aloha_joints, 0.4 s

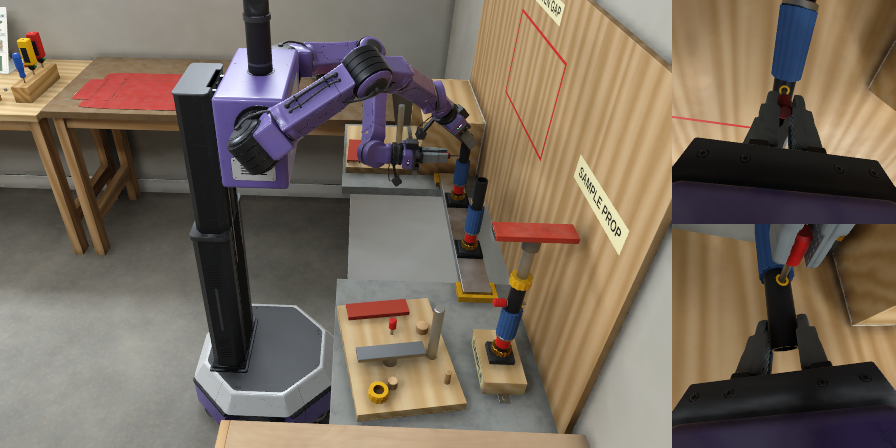R joints 127 -11 43 78 -71 -32 74, 618 119 1041, 61 28 -75, -42 91 0, 30. L joints 90 34 50 119 -164 -111 160, 554 118 988, 100 1 -1, -1 100 0, 16. Torso joints 787. Base. Camera 283 -1321 1808, -2 80 -60, 100 4 1
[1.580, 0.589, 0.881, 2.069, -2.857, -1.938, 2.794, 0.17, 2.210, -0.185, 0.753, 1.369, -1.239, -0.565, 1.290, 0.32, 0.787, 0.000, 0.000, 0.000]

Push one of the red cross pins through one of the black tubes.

[1.594, 0.578, 0.875, 2.034, -2.863, -1.896, 2.789, 0.00, 2.210, -0.185, 0.752, 1.369, -1.241, -0.563, 1.291, 0.00, 0.787, 0.000, 0.000, 0.000]
